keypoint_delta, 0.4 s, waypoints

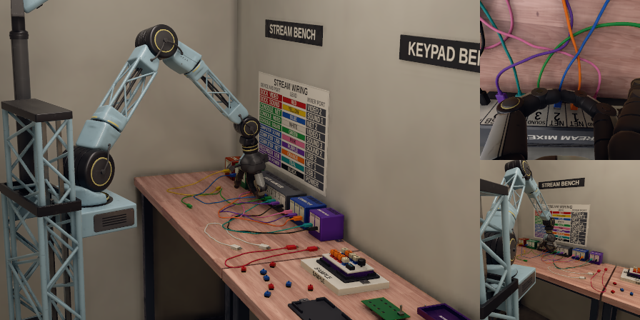R 71 774 2746, 15 98 9, -39 -3 92, 0, tips 0 -10 159, 30 125 157, 0 8 162, -30 124 157. Base. Camera 818, 0 23 97, 100 -1 0

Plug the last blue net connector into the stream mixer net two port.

R512502505506500498502500506t500504497i500493506m500491493r500493506
